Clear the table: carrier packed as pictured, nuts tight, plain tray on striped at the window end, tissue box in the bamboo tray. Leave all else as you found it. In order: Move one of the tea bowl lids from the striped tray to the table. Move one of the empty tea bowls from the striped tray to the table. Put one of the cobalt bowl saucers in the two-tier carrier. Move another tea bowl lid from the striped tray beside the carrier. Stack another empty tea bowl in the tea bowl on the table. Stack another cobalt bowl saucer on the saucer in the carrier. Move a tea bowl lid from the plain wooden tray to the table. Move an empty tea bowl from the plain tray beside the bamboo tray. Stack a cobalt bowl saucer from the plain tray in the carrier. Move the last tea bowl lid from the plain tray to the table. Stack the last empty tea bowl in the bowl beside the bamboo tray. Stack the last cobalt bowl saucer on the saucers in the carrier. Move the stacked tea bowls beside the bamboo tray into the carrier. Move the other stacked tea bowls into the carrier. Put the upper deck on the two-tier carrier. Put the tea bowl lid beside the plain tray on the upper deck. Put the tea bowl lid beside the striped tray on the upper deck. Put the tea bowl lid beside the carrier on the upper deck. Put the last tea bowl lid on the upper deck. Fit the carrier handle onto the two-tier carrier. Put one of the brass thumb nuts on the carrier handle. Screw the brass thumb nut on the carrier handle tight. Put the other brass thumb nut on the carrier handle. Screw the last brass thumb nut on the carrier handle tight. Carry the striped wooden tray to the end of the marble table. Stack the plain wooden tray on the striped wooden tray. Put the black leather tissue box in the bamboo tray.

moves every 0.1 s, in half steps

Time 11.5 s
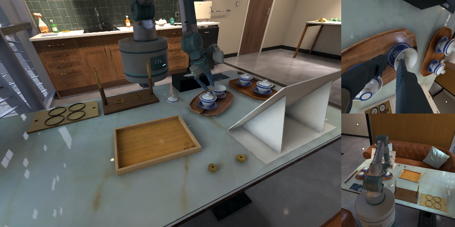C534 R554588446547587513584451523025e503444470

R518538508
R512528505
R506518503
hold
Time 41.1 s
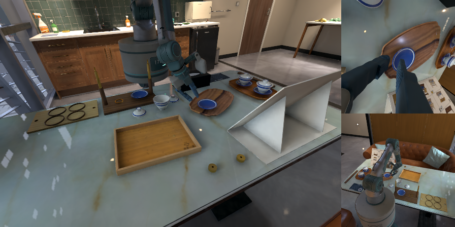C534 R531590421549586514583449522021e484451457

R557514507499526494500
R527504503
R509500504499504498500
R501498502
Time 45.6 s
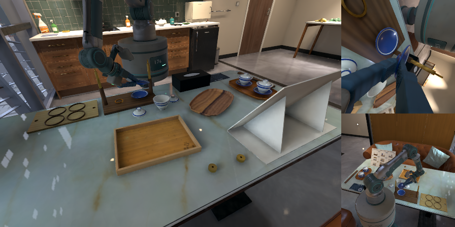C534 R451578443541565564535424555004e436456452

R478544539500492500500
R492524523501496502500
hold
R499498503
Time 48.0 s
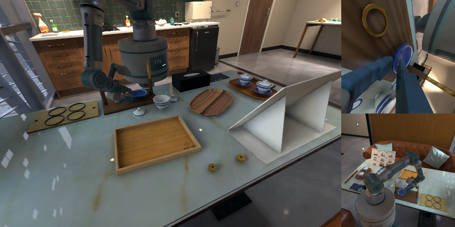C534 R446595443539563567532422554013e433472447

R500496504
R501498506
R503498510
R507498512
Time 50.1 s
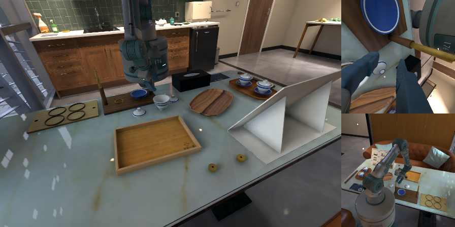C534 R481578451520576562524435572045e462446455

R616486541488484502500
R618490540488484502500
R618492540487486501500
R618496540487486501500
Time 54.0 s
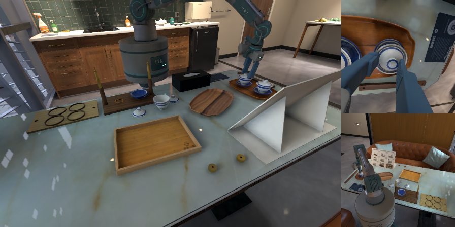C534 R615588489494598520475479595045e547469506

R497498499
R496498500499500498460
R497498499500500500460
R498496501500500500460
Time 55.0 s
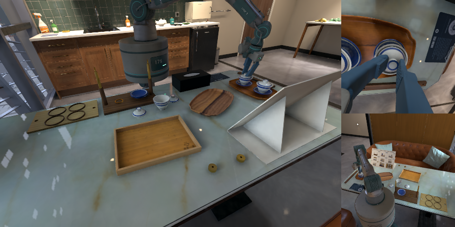C534 R615588489494598520475479595024e547469506

R495466498
R478452489
R458450478
R424464462
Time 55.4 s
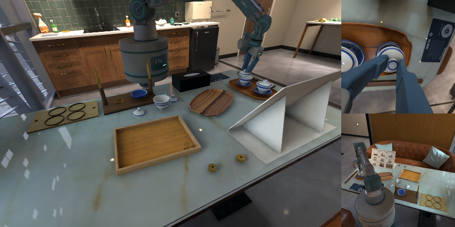C534 R611580487495598520475480595024e543461506

R396488452
R379506455
R375516460
R372522463
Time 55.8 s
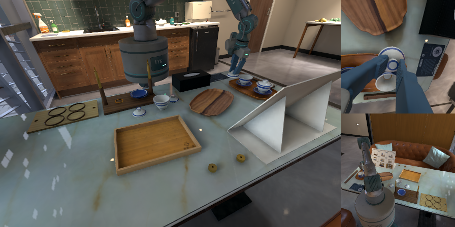C534 R587581478495598520475479595024e533448498

R373522465
R375522464
R375522464
R373522465
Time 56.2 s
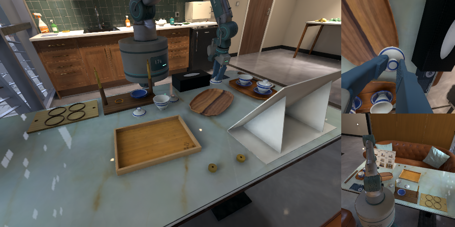C534 R561586470495598520475479595024e523443490

R375520464
R375522464
R377524463
R386528467
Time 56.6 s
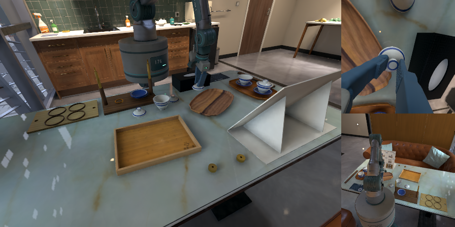C534 R534591462495598520475479595024e512441479

R402532472
R441540485
R478544494
R498534501
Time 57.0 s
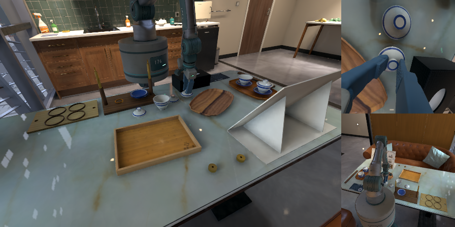C534 R520600458495598520475479594024e506446471

R501520502500500500514
hold
R500500500
hold
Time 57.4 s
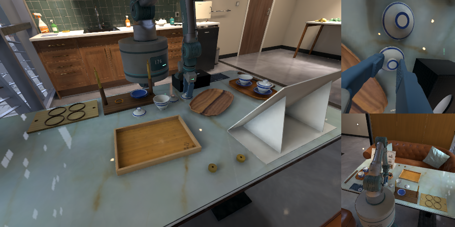C534 R520603458495598521475479594038e507449469

hold
hold
R499482503
R502462504497500499487
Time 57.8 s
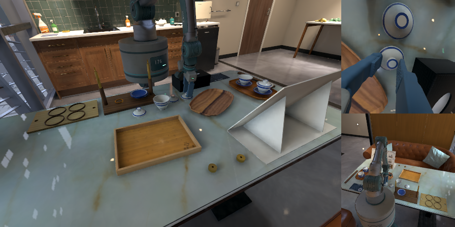C534 R520601458495598520475479595038e507448470

R523440501494500501500
R550430495493502504500
R582444482501506502500
R601470476512510498500
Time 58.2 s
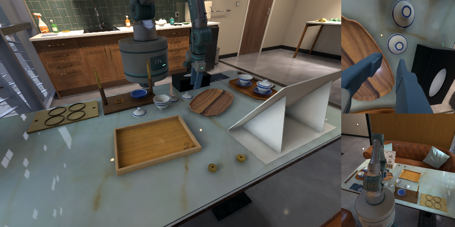C534 R533589456494598519478480596038e509440478

R616488495519516497500
R624492523515520498500
R627492539513522499500
R629492543513524499500
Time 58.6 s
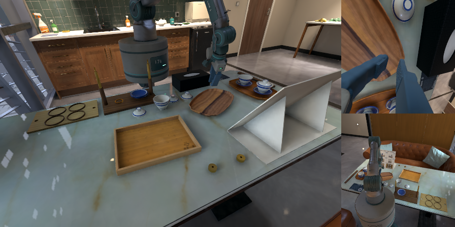C534 R560587460497595531492469595025e519448480

R630494540513526499500
R629494539512526498500
R627494539514524497500
R627494539514524497500
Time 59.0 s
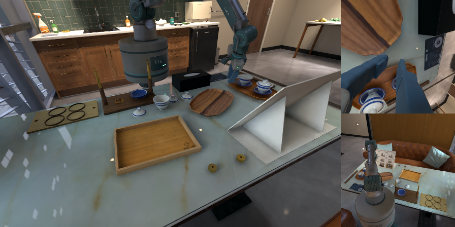C534 R588586468503592540509460591025e530459484

R629494539513524495500
R621494536513524495500
R593494528511518496500
R561496519507512496500
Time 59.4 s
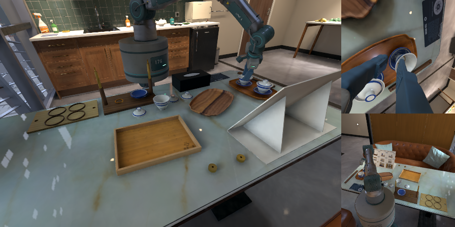C534 R611585474510588546522453586025e538472488

R529498511504508495500
R506498503
hold
hold
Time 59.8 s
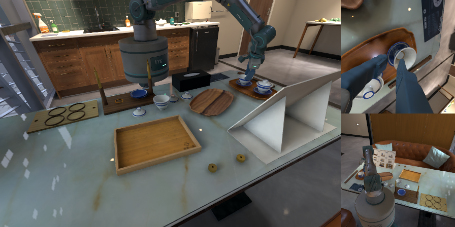C534 R613585475513587547523452584025e539474489

R499514507
R503530514
R503540519
R502538517
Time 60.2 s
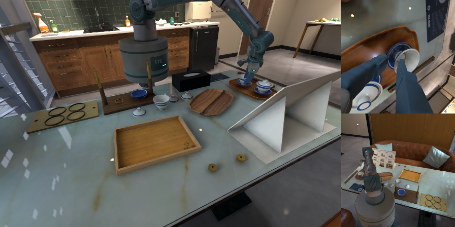C534 R614592478513587547523451584025e540478489

R501530513
R499518507
hold
hold
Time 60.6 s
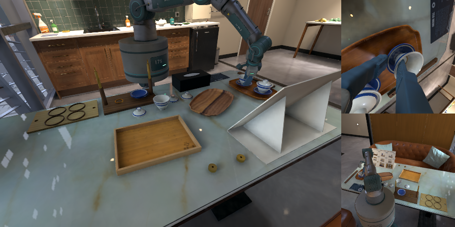C534 R614596479513587547523451584025e542482490

hold
R497496499499500498475
hold
hold
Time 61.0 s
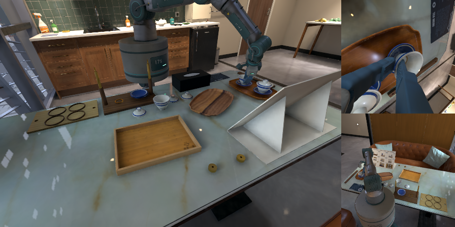C534 R615596479513588547523452585005e541481490

hold
hold
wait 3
R496484502
R496470500500498500500
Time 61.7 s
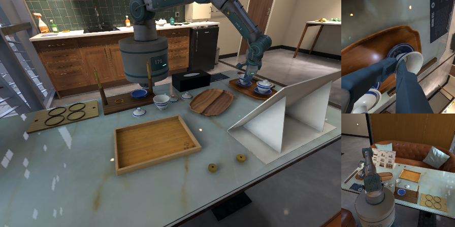C534 R614594479513588546523452585005e541480490

R488454491500494500500
R476448477500486500500
R448460451500470500500
R423480426501456502500
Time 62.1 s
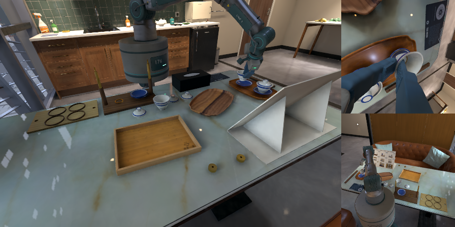C534 R607586472506588547508452587005e539475488

R408494409503448501500
R404498405501444502500
R402500406498444501500
R402498406498444501500
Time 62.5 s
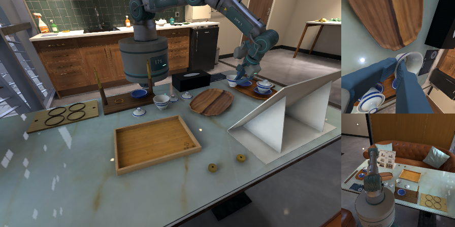C534 R587586451487588546473452584005e533482478

R401498404498444501500
R400500402499442503500
R402498401499442503500
R403500403498442501500
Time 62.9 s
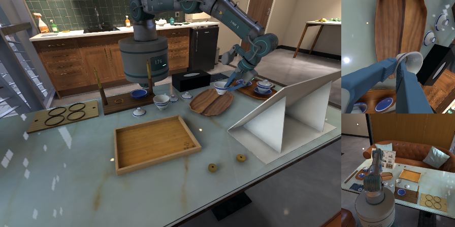C534 R566586430469588537442452565005e527490470

R403500403498442501500
R405504402498440501500
R406510401498436501500
R407514403496432502500
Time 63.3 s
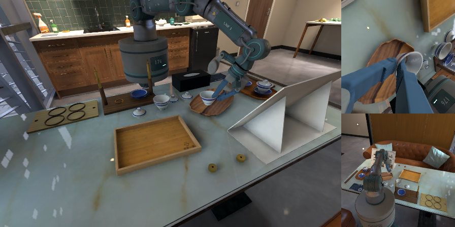C534 R546588408456588520419452533005e521492465

R411518405496432502500
R419522412497436499500
R447538442497456499500
R477548474497480499500
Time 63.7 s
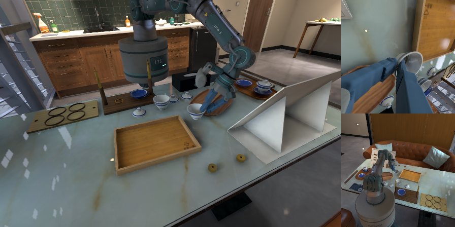C534 R532595393453588502412453501005e515489460

R495540496496492502500
R499524503498498501510
R500508504
hold
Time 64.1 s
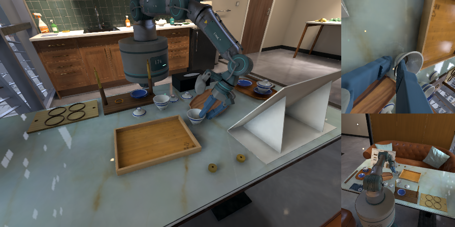C534 R532600392452588500412452500016e515495460

hold
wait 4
R499498507
hold
R500496504
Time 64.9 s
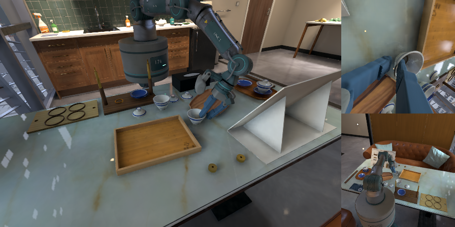C534 R532600393452588500412452500016e515494460

hold
hold
R505484504
R511470503
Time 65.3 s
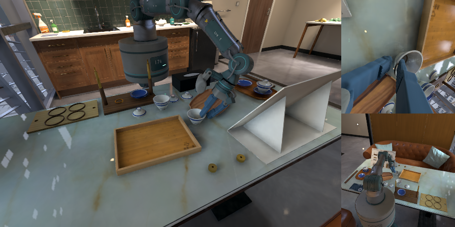C534 R533598393452588500412452500016e516494460

R518448504
R523438512500504500505
R542448539500522500500
R559472570501542502500
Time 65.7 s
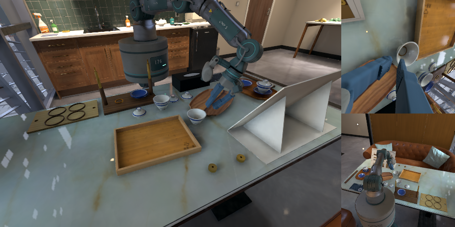C534 R540588398453588505413452510020e518489462

R575492591501554502500
R581502601501560502500
R584504607502564504500
R582504608504564503500
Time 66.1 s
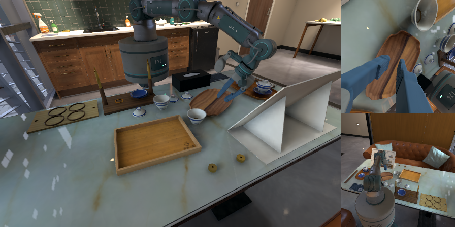C534 R558588418458587525426451546021e525498468

R582504608503564501500
R584502607504564500500
R584504607504564498500
R585504604504564498500
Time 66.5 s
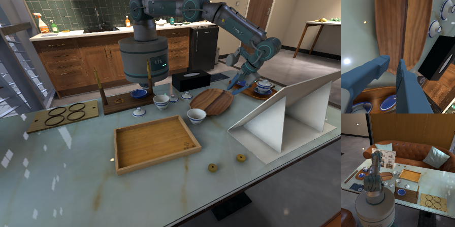C534 R577590440473586543455450574021e530498473

R587500603504566500500
R586504601504566500500
R587504600504566498500
R589502599501564497500
